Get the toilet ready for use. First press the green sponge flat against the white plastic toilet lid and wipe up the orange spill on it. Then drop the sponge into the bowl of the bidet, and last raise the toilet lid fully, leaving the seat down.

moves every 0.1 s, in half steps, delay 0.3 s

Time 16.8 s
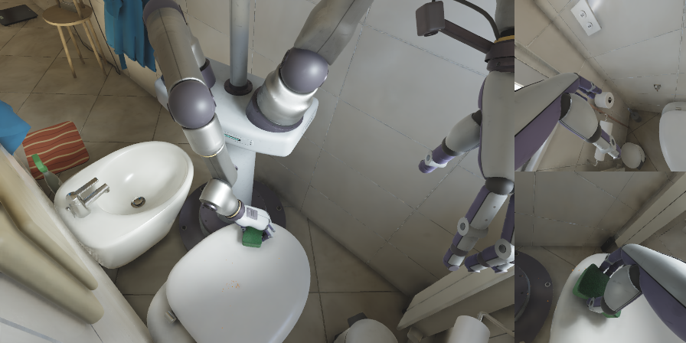C551 R508731369501600500600499497047t517519637i525582639m506582638r486579634 L556571295501600501505499600106t517512636i528385637m506384638r482384634

R449500440500508502500
R444502445500508502500
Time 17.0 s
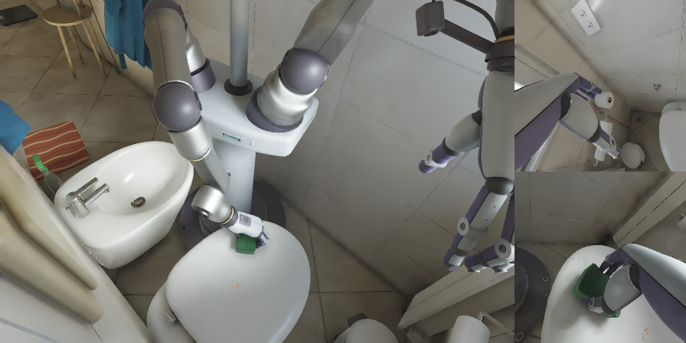C551 R504731363500600500600500495047t517519637i525582639m506582638r486580634 L556571295500600501505499600106t517512636i528385637m505384638r482384634

R437502454500508500500
R429502468500508500500
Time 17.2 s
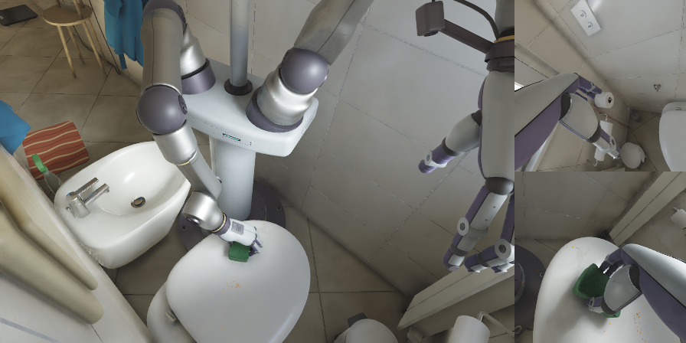C551 R499730356501600500600499492047t517519637i525582639m505582638r486580634 L556571295500600501505499600106t517512636i528385637m506384638r482384634

R426502479500508500500
R426502477500510502500
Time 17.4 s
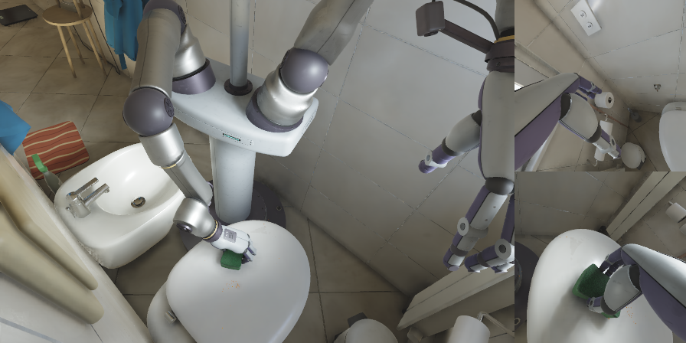C551 R493730350500600500599500489047t517519637i525582639m505582638r486580634 L556571295500600501505499600106t517512636i528385637m505384638r482384634

R435502468502510502500
R467502452502508500500
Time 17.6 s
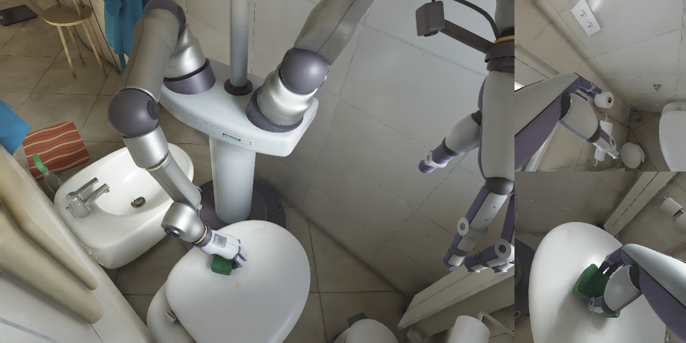C551 R486730346500600500599500487047t517519637i525582639m506582638r486580634 L556571295500600501505499600106t517512636i528385637m506384638r482384634

R501502438500508500500
R535502444500506502500
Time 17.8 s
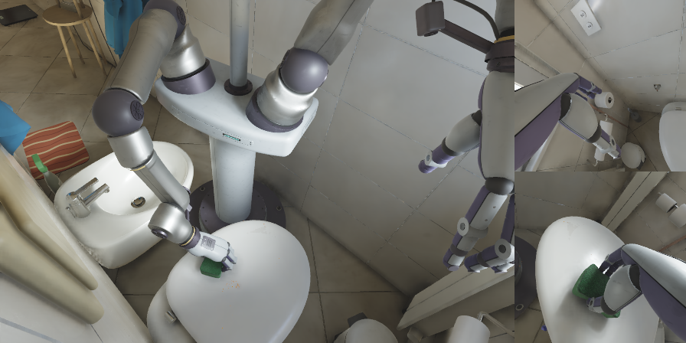C551 R479730344500600500599500483047t517519637i525582639m505582638r486580634 L556571295500600501505499600106t517512636i528385637m505384638r482384634

R554500452500504500500
R563502457
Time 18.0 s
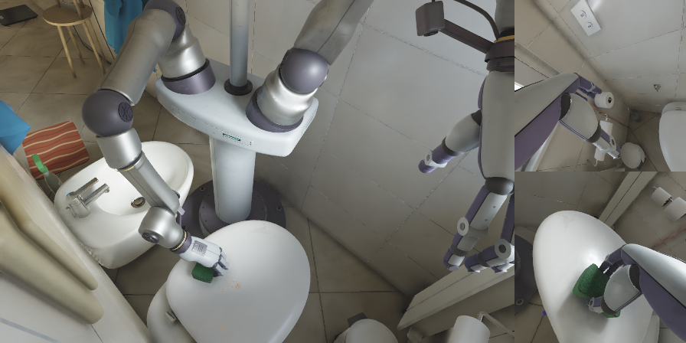C551 R475730337500600501598500480047t517519637i525582638m506582638r486580634 L556571295501600501505499600106t517512636i528385637m505384638r482384634

R565502457
R565502461
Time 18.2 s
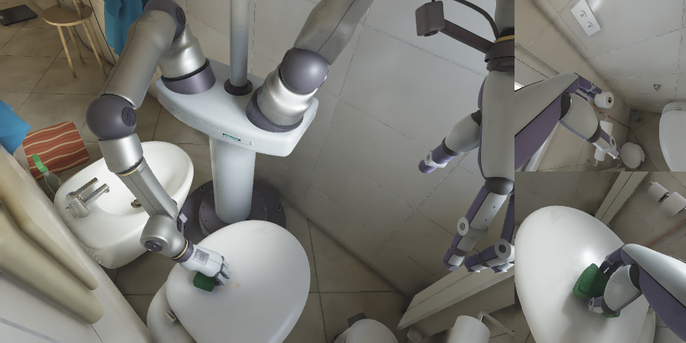C551 R480730332500600501598501478047t517518637i525582638m505582638r486580634 L556571295501600501505499600106t517512636i528385637m506384638r482384634

R556498466
R537472478
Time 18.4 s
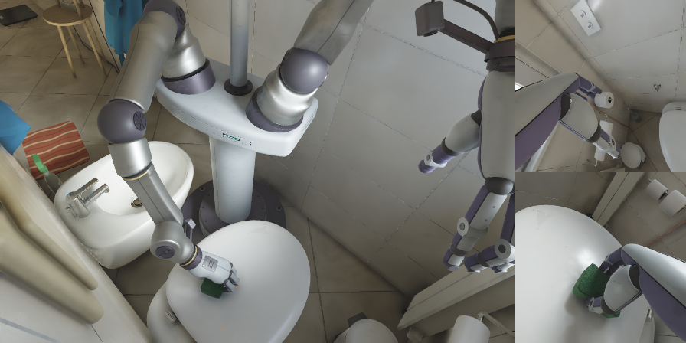C551 R485730329500600501597500477047t517518637i525582638m505582638r486580634 L556571295501600501505499600106t517512636i528385637m505384638r482384634

R513444493
R502424502
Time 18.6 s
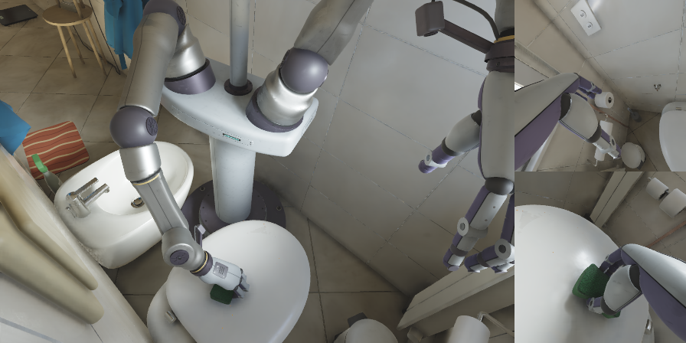C551 R492730325500600501597500477047t517518637i525581638m505582638r486580634 L556571295501600501505499600106t517512636i528385637m506384638r482384634

R503422512
R505434513
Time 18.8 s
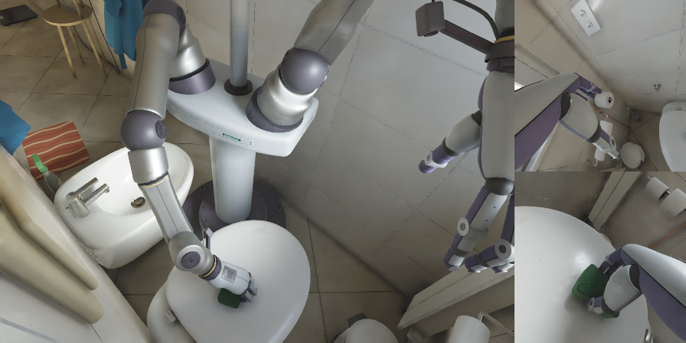C551 R497728323500600501597500477047t517518637i525582638m505582638r486580634 L556571295501600501505499600106t517512636i528385637m505384638r482384634

R503454510
R501478508
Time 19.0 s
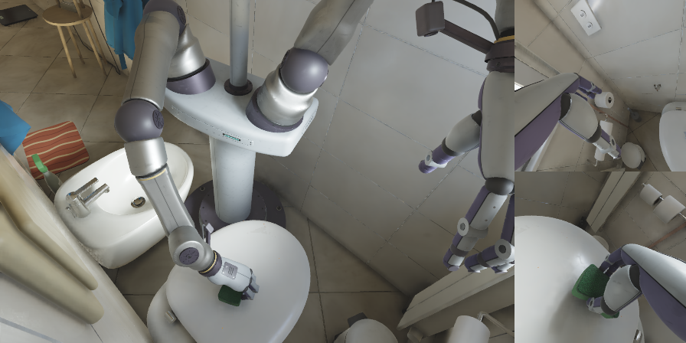C551 R497720323500600500597500477047t517518637i525582638m505582638r486580634 L556571295501600501505499600106t517512636i528385637m506384638r482384634

hold
hold
